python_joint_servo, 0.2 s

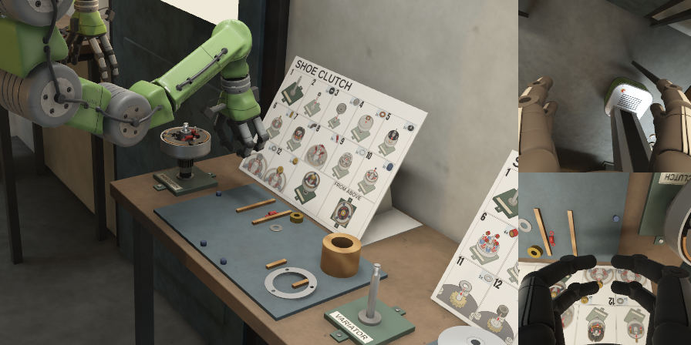R joints -14 4 46 62 132 129 53, 567 -81 114, 16 1 -99, -8 100 0, 16, tips 19 -16 131, 18 15 131, -18 15 131, -18 -15 131. L joints 34 -10 76 48 62 -151 138, 442 438 168, 0 0 -100, 34 -94 0, 126, tips 18 74 147, 18 -74 147, -18 -74 147, -18 74 147. Torso joints 796. Base. Camera -272 -1279 762, 54 73 -43, 82 -57 5
right.servo_j([-0.252, 0.067, 0.803, 1.079, 2.304, 2.246, 0.927])
right.gripper.move(0.016)
right.move_thumb(0.019, -0.016, 0.131)
right.move_index(0.018, 0.015, 0.131)
right.move_middle(-0.018, 0.015, 0.131)
right.move_ring(-0.018, -0.015, 0.131)
left.servo_j([0.586, -0.177, 1.320, 0.845, 1.086, -2.630, 2.416])
left.gripper.move(0.126)
left.move_thumb(0.018, 0.074, 0.147)
left.move_index(0.018, -0.074, 0.147)
left.move_middle(-0.018, -0.074, 0.147)
left.move_ring(-0.018, 0.074, 0.147)
torso.move(0.796)
base.move(0.000, 0.000, 0.000)

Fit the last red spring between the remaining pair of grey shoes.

right.servo_j([-0.156, 0.031, 0.694, 1.166, 2.404, 2.045, 1.061])
right.gripper.move(0.013)
right.move_thumb(0.019, -0.015, 0.131)
right.move_index(0.018, 0.014, 0.130)
right.move_middle(-0.018, 0.014, 0.130)
right.move_ring(-0.018, -0.013, 0.130)
left.servo_j([0.586, -0.178, 1.320, 0.846, 1.085, -2.630, 2.417])
